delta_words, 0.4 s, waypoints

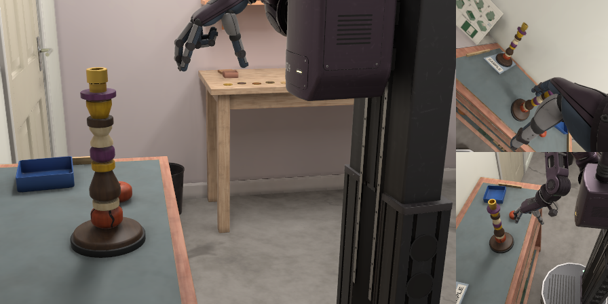R -24 142 921, 0 100 0, -97 0 -24, 81, tips 13 -11 103, 20 89 104, 5 90 105, -9 33 56, -18 32 50. Base. Camera 1359, 0 30 95, 100 0 0

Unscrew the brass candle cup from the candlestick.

R right 3 up 1 away 1 tipaway 0t500500500i500500500m500500500r500500500l500500500 B521500491
